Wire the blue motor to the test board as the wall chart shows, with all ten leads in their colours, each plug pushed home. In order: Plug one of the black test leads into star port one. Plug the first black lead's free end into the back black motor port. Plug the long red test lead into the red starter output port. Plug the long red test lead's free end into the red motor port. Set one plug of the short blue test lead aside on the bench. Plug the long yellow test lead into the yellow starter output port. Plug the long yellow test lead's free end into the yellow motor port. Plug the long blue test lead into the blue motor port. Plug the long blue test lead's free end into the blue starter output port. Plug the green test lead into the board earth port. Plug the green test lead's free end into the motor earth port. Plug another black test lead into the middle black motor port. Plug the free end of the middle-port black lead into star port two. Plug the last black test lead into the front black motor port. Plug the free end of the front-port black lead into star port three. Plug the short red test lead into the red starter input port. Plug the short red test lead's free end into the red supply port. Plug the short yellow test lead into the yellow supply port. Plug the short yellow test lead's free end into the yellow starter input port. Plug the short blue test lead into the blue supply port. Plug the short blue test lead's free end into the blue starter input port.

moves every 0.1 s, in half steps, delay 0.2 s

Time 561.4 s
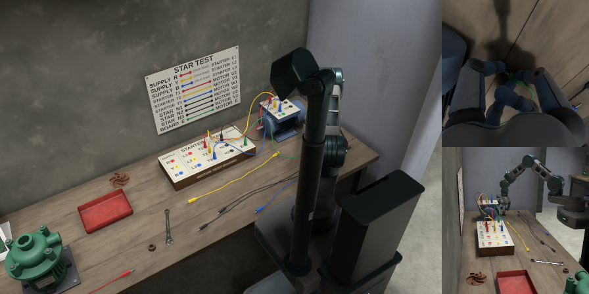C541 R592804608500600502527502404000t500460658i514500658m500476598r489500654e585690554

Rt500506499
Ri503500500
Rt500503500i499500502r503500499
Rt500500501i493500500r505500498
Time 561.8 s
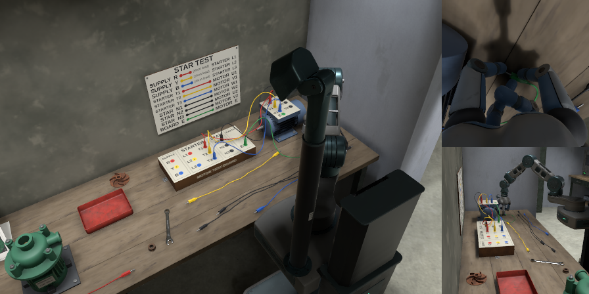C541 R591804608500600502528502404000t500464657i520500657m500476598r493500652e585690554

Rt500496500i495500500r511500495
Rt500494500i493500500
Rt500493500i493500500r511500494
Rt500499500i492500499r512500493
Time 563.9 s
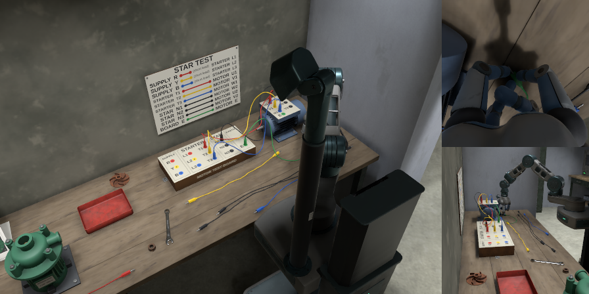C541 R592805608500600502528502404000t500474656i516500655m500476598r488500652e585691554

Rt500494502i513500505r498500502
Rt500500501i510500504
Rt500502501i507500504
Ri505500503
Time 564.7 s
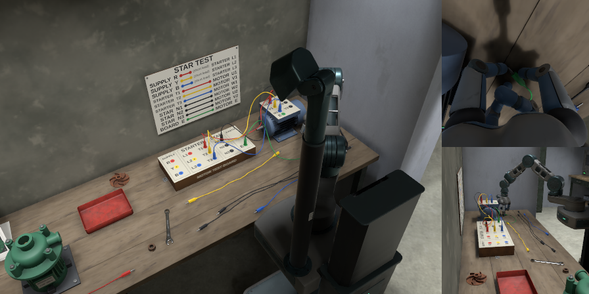C541 R592804608500600502528501404000t500465658i521500658m500476598r477500657e584690554

R500492497499492502500i506500502
R500478497499484502500i506500501
R500462497497476500500i502500499
R500454479497474500500i498500498
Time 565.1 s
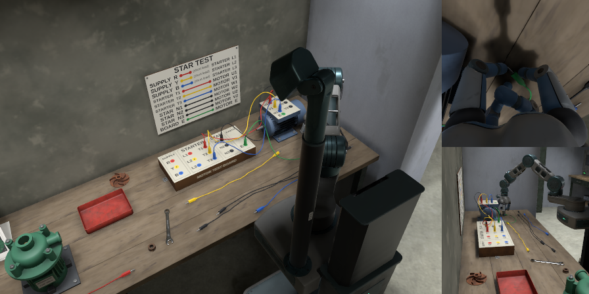C541 R592803607500600501530501405000t500465658i523500660m500476598r477500657e585690553

R500456456498474499500i497500498
R501462452500480500500r500500501
R501474462499486502500
R501488480497492500500
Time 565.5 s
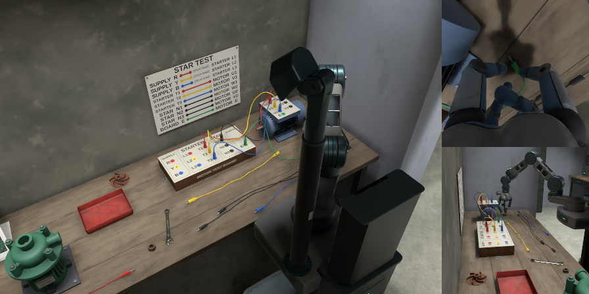C541 R592795603500600500547500412000t500465658i523500658m500476598r477500657e585683548

R501496493
hold
hold
hold
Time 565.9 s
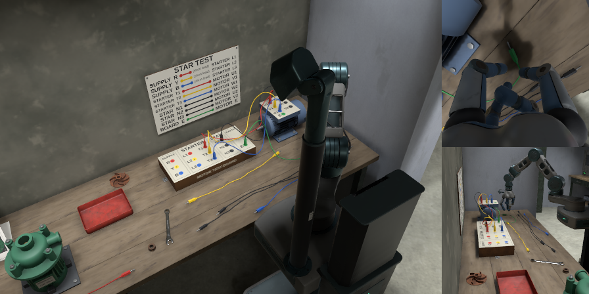C541 R592791597500600500553500415000t500465658i523500658m500476598r477500658e585679543

Ri497500500r503500500
hold
hold
hold
hold
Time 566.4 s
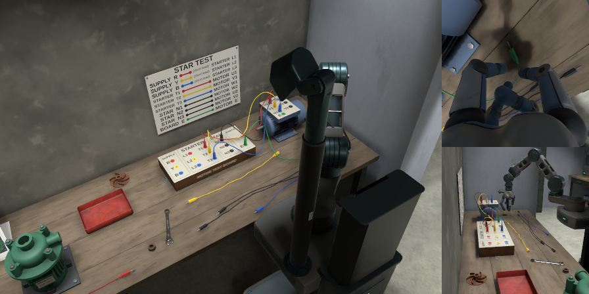C541 R592791597500600499553499415000t500465658i521500658m500476598r479500658e585679543

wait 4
R501504506502506501500
R503510513503516500500
R505516519503524500500
R505520525504530501500
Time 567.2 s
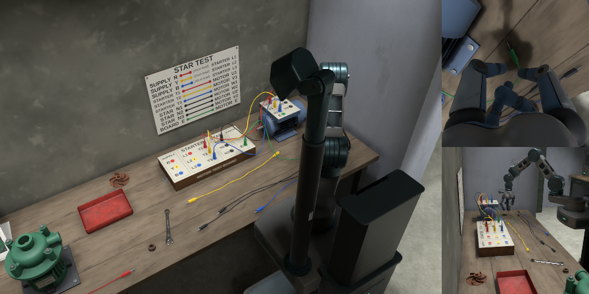C541 R592792598499600500550500413000t500465658i520500658m500476598r480500658e585679544

R505524528506534502500
R504526527506534502500
R503530518504524501500
R502534510503512500500
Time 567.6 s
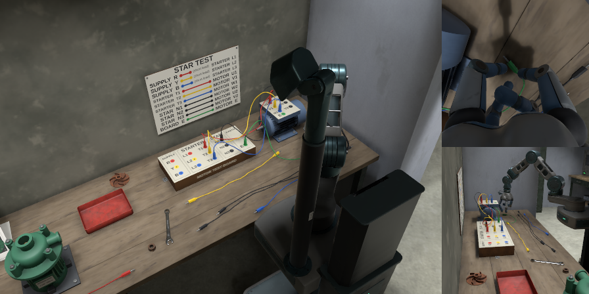C541 R593796604499600503529503404000t500465658i520500658m500476598r480500658e585683547

R500528503
R500520500
R500514500500500500500
R500510500
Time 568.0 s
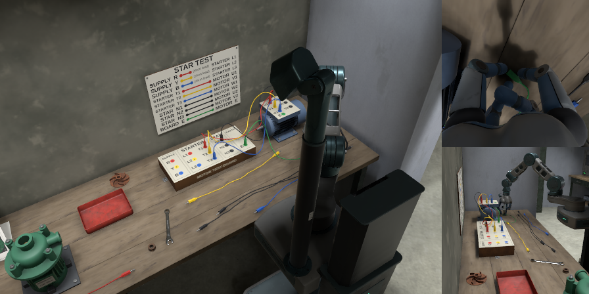C541 R593803606499600504521504402000t500465658i520500658m500476598r480500658e586687551

R501508498
Rt500501500
hold
R500504497t500502500i501500500
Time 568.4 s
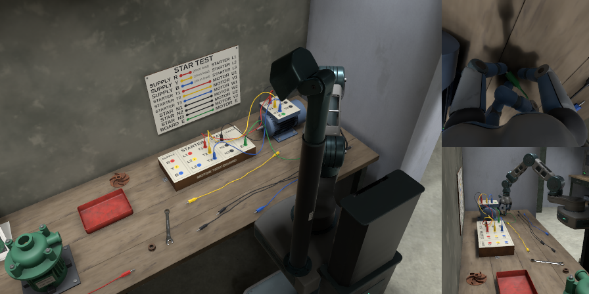C541 R593804606499600505520505402000t500464658i519500658m500476598r480500658e586688552

Ri502500499
Ri503500499r499500499
Rt500500499
Rt500498499i500500501r498500500
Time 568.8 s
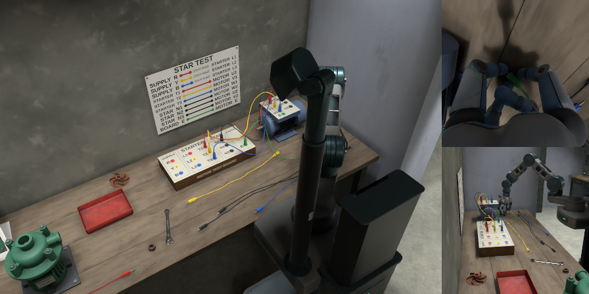C541 R593804606499600505520505402000t500466658i520500657m500476598r481500657e586688552

Rt500497499i499500501r498500501
Rt500497501i498500502r498500502
Rt500499501i497500501r499500501
Rt500501501i497500501r500500501
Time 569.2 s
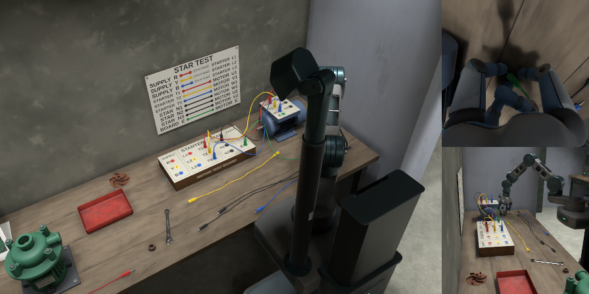C541 R594804606499600505520505402000t500464657i520500657m500476598r479500657e586688552

Ri498500501r501500501
Ri499500500r502500501
Ri502500499r503500500
Ri504500499r503500499
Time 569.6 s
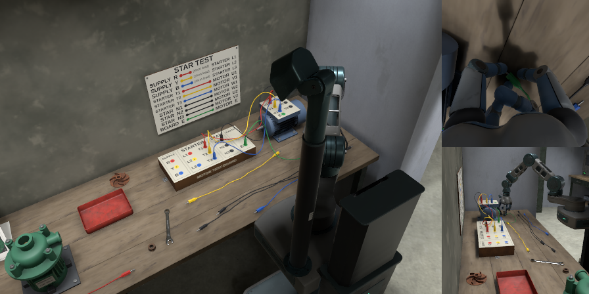C541 R594804606499600505520505402000t500465658i518500659m500476598r479500658e586688552

Ri507500499r502500498
Ri502500499r500500498
Rt500501500r498500499
Ri498500501r496500500
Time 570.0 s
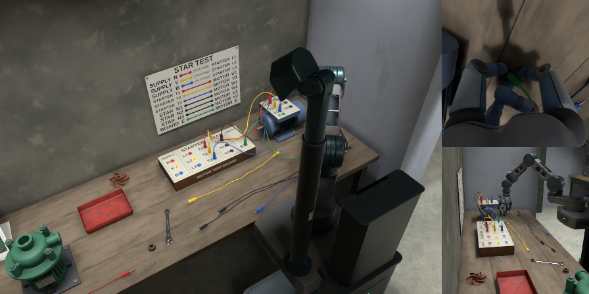C541 R593804606499600504520504402000t500465658i522500657m500476598r482500657e586688552

Rt500501499i495500501r498500501
Rt500501499i493500500
Ri493500500
Ri496500500
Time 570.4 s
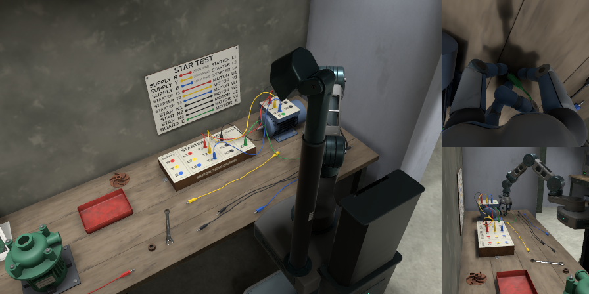C541 R594804606499600505520505402000t500466657i519500657m500476598r479500657e586688552

Ri502500501r500500501
Rt500499501i500500501r507500500
Ri501500501r511500497
Rr510500496
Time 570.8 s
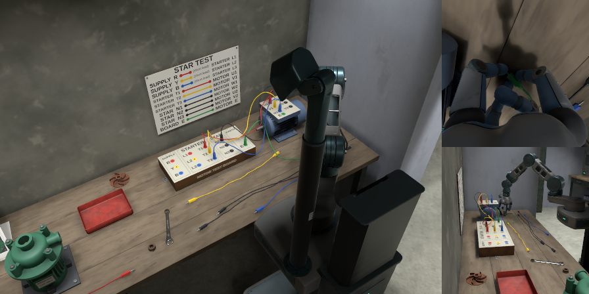C541 R594804606499600504520504402000t500466657i515500657m500476598r481500657e586688552

Ri500500501r507500497
Ri500500499
hold
Ri499500499
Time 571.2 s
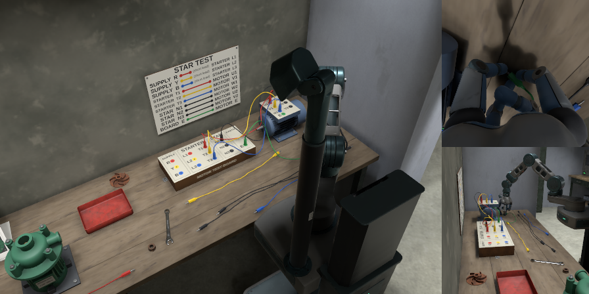C541 R593804606499600504520504402000t500465658i515500658m500476598r487500656e586688552

Ri498500499
Ri497500499
Rt500500499i496500499
Ri495500499
hold
Ri494500498
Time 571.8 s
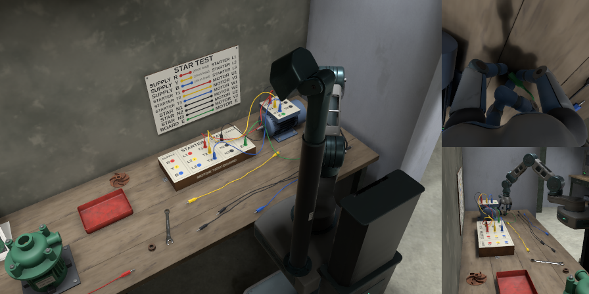C541 R593804606499600504520504402000t500465657i515500657m500476598r487500656e586688552

Rt500500501i495500499r510500497
Rr515500492
hold
Ri495500498
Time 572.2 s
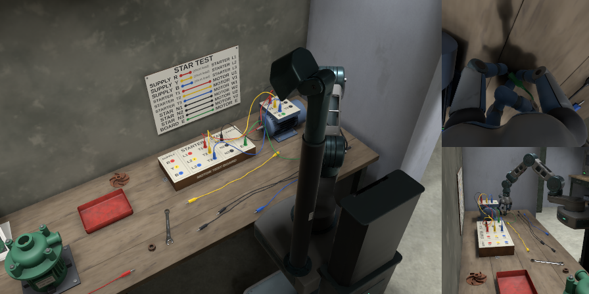C541 R594804606499600504520504402000t500465657i514500657m500476598r487500656e586688552

Ri495500497
Ri495500496
hold
Ri494500496
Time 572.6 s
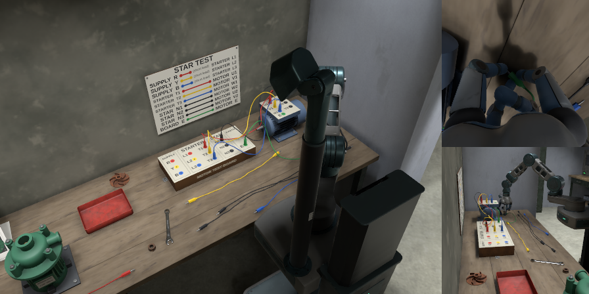C541 R593804606499600504520504402000t500465658i516500658m500476598r489500656e586688552

Ri492500496
hold
hold
Ri498500501r514500491
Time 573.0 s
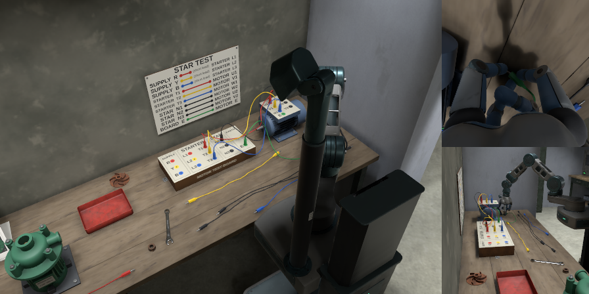C541 R593804606499600504521504402000t500465658i517500657m500476598r490500655e586688552

Rt500500499r515500491
Ri496500501
Ri494500500
Ri493500499
Rt500500501i492500497
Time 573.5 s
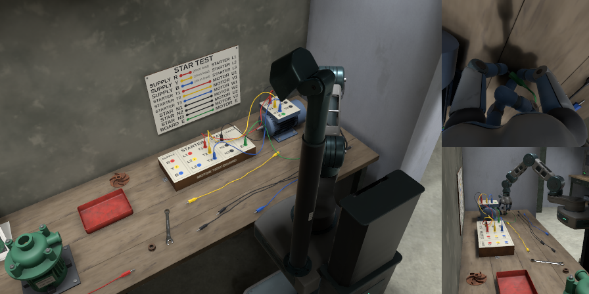C541 R593804606499600504521504402000t500465657i518500659m500476598r492500654e586688552

Ri491500495
Ri493500496
Ri494500496
Ri494500496
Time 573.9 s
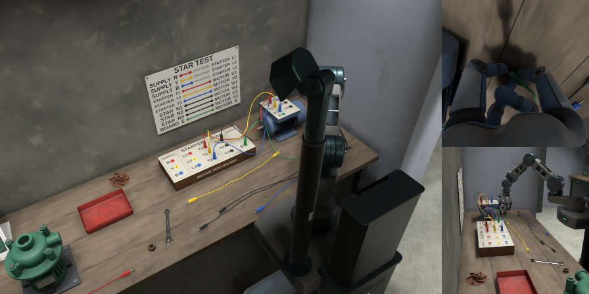C541 R593804606499600504520504402000t500465658i517500659m500476598r491500654e585688552

Ri493500496
Ri491500495
R503502500i489500495
R501486498i487500495
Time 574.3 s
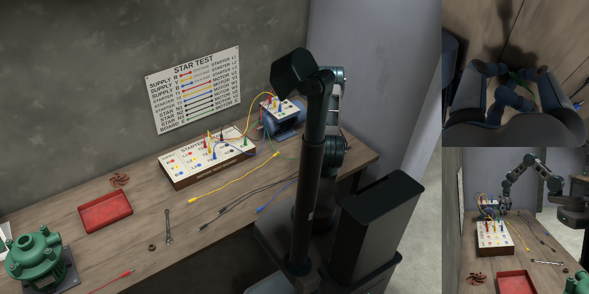C541 R593804606499600504521504402000t500465658i518500658m500476598r492500654e585688552

R500470500
R499458502i496500499
R497460500i494500498e504482483
R500476500i490500496
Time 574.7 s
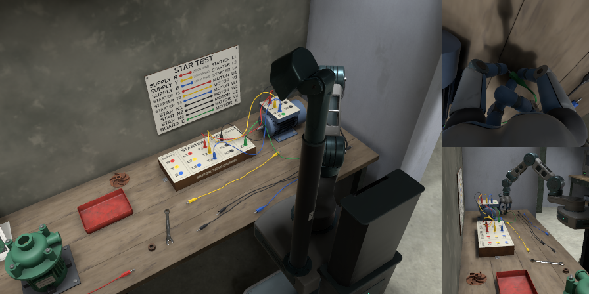C541 R593801606499600504520504402000t500465658i519500658m500476598r492500654e585686551

Ri485500493r511500492
Ri484500492r512500492
R497500500
hold
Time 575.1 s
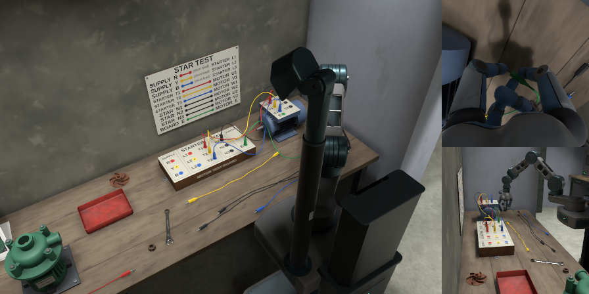C541 R594796605499600504520504402000t500465658i521500660m500476598r495500652e586684548

Rt500511500i493500497r510500493
Rt500514500i489500495r514500489
Rt500512502i484500493r514500490
Rt500514499r513500491
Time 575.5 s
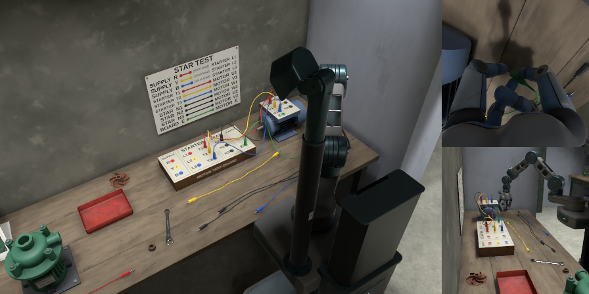C541 R593796606499600504520504402000t500468658i521500659m500476598r495500652e586684548

Rt500515497
Rt500520493i484500493r512500492
Rt500516492
Rt500495499
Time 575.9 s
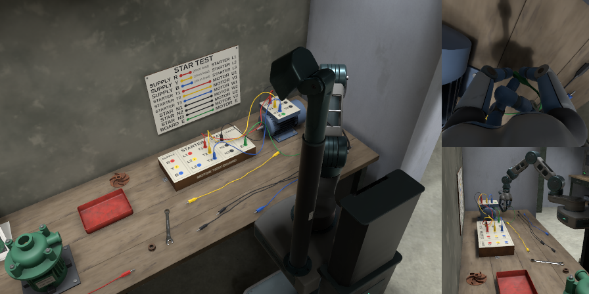C541 R593796606499600504520504402000t500483659i523500660m500476598r500500649e586684548

hold
Rt500496500
Rt500498500
hold
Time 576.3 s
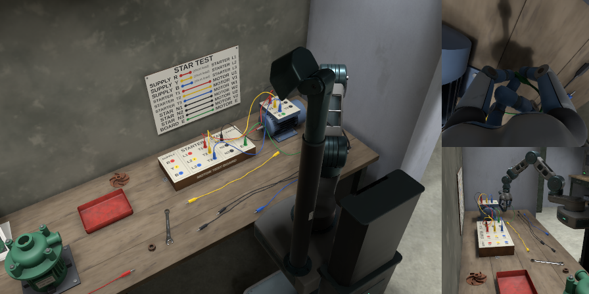C541 R593796606499600504520504402000t500483657i523500660m500476598r501500648e586684548

hold
hold
hold
hold
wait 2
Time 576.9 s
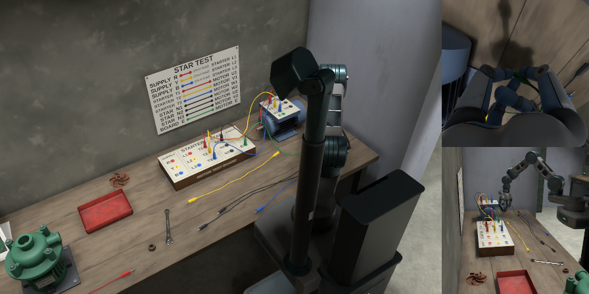C541 R593796606499600504520504402000t500481657i523500661m500476598r501500648e586684548

R500498500
R500492500502494501500
R500482500503484503500
R501470496504474501500
R502462491506466502500
R503458484506462502500
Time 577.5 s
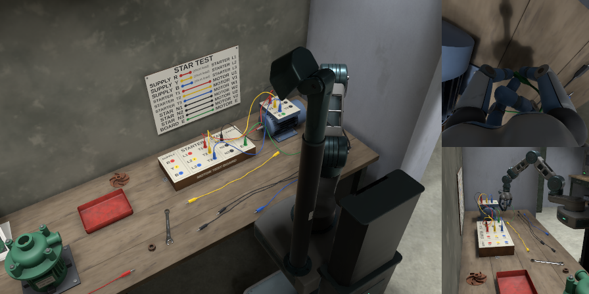C541 R593794606498600505526506404000t500481657i524500661m500476598r501500648e586683547

R504456477507462501500
R502454473509464502500
R500454472509464502500
R498454477507462501500
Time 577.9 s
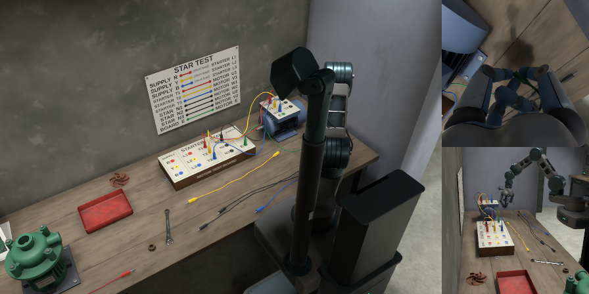C541 R594785603495599509550510414000t500481657i524500661m500476598r501500648e588677540

R490454484507462501500
R485454490508464499500
R480456493508464499500
R476456498510464498500
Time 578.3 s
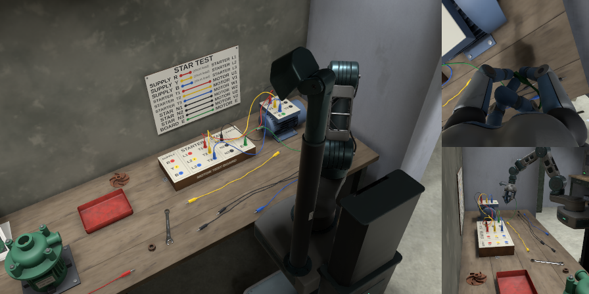C541 R593775598491599514572516432000t500481657i524500661m500476598r501500648e590671529

R475456502510464498500
R471456504510462498500
R470456508510462498500
R467458509511464499500
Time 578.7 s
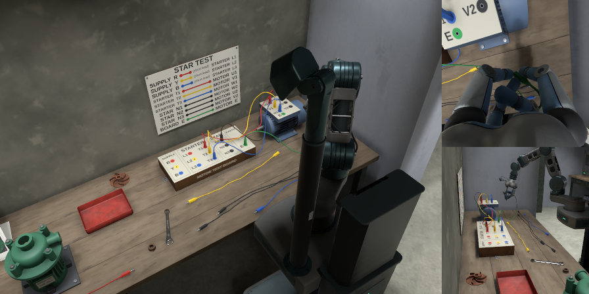C541 R588766597489598519587519455000t500481657i524500661m500476598r501500648e588667522

R465456510513464497500
R467456511511464496500e501498483
R465456510511464496500
R467458509511464496500
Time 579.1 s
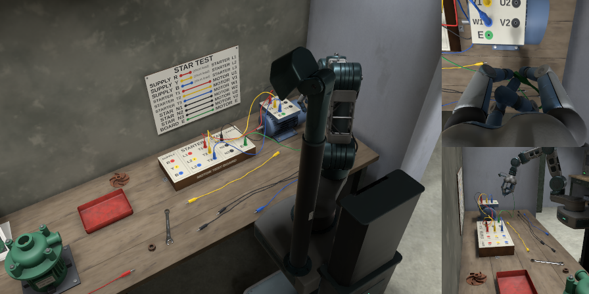C541 R581756599485596524596520482000t500481657i524500661m500476598r501500648e587665518

R465456510514464496500
R464456512515466494500
R468458510514466493500
R468458510514466493500
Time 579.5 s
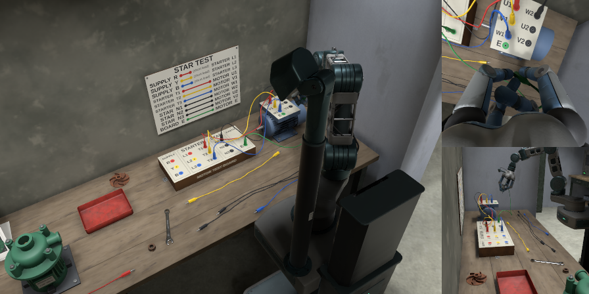C541 R573747602481594528598516511000t500481657i524500661m500476598r501500648e587665515

R470462508512468495500
R482476506508480496500
R493492502503492500500
R499500502
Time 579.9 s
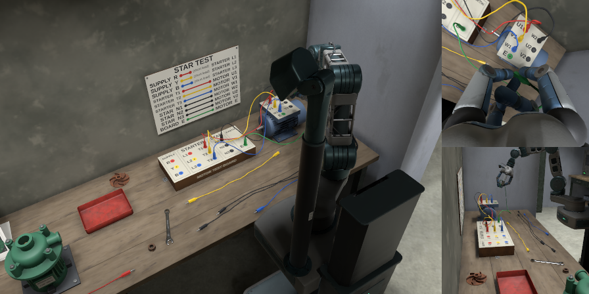C541 R566738604479592532593509536000t500481657i524500661m500476598r501500648e585664513

hold
hold
R489488504505486497500
R479478506514472493500
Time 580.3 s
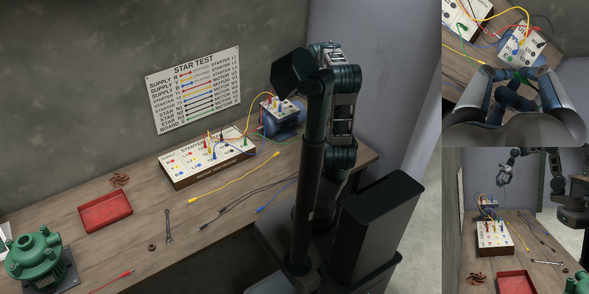C541 R565737604478592532592509539000t500481657i524500661m500476598r501500648e585664513

R475478508516466490500
R481484507516466490500
R486494507515466492500
R491504505516466493500
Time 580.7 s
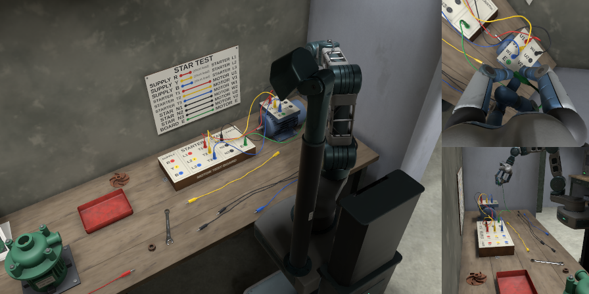C541 R562733605476590536584501554000t500481657i524500661m500476598r501500648e585664512

R496516505518466491500
R505528504516468490500
R512540502516468490500
R514548502517468488500
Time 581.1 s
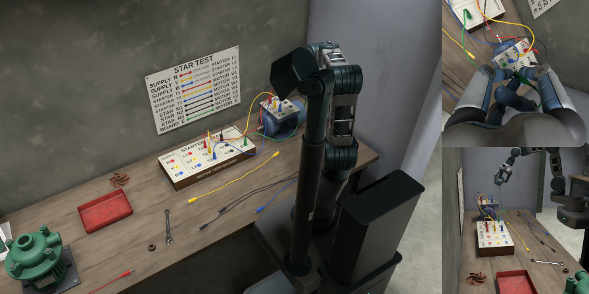C541 R560734607472588540568488573000t500481657i524500661m500476598r501500648e585664512

R516550500519468490500
R514550499519468490500
R513546500519468487500
R508542499519470487500
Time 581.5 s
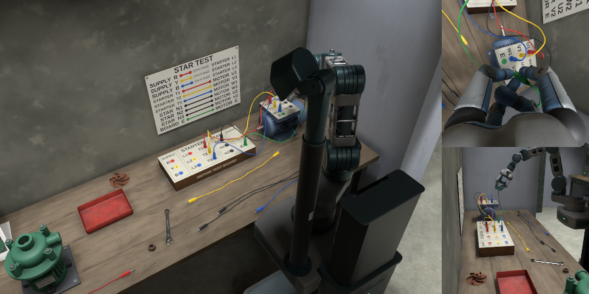C541 R562743608469585544547474584000t500481657i524500661m500476598r501500648e588664512

R504536498519470487500
R503528500519472487500
R501520498513478490500
R500514500509484495500
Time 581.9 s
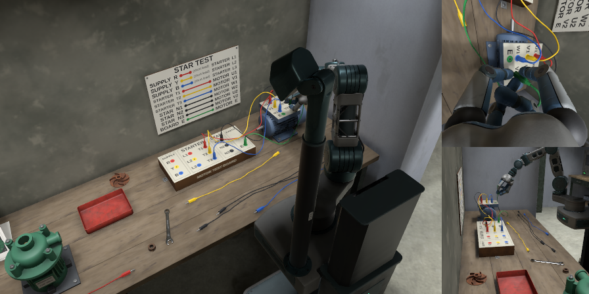C541 R564753608466581548524458588000t500481657i524500661m500476598r501500648e590666514

R500506500505492497500
hold
hold
hold
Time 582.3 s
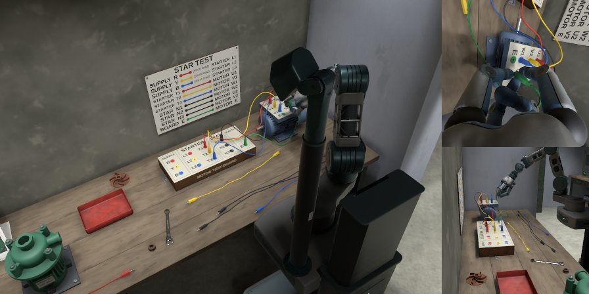C541 R564756608465579550511451586000t500481657i524500661m500476598r501500648e592666515

hold
hold
R500500500
hold
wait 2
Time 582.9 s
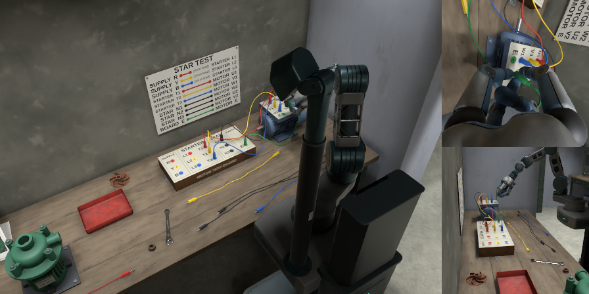C541 R564756608465579550511451586000t500481657i524500661m500476598r501500648e591666515

Rt500487499
Rt500482502
Rt500469506
Rt500469504
Rt500468501
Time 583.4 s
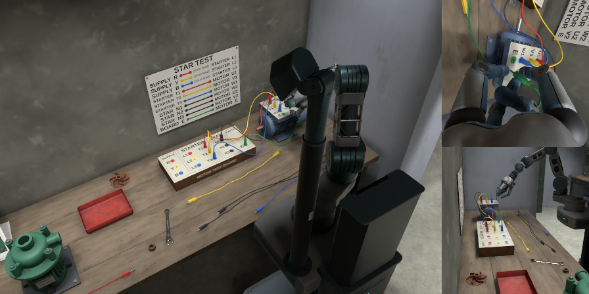C541 R564756608465579550511451586000t500467658i524500661m500476598r501500648e591666515

Rt500468497
Rt500475497
Rt500481497
Rt500486497
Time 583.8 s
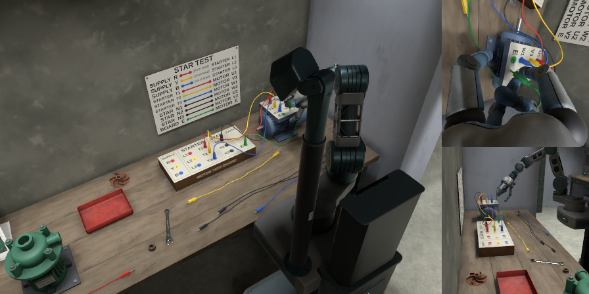C541 R564756608465579550511451586034t500424661i524500661m500476598r501500648e591666515

hold
hold
hold
hold
